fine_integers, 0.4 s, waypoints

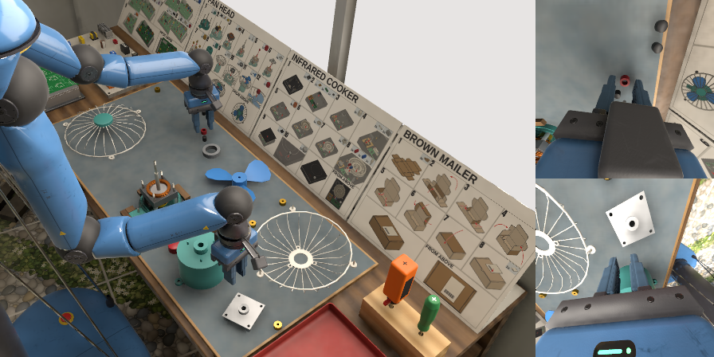R 370 -405 99, 0 0 -100, -99 -16 0, 21. L 642 130 41, 0 0 -100, 96 -26 0, 32. Base. Camera -72 -1022 1131, 46 55 -70, 78 -62 3
36951,-40515,9866,-23910,20313,-18,2135,64174,12984,4132,24953,19065,-54,3201,0,0,0

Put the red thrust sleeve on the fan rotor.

36930,-40525,9845,-23909,20312,-16,2135,64178,13002,3202,24942,19057,-21,3201,-17,-3,0
